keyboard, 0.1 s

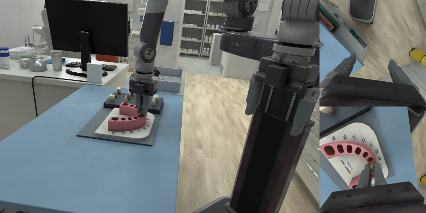R -40 354 795, 1 100 1, 95 -1 -32, 14. L 256 189 432, 0 100 0, 56 0 -83, 94. Base. Camera 439, 3 39 92, 100 -8 0

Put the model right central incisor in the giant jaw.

R> a1 f2 x14
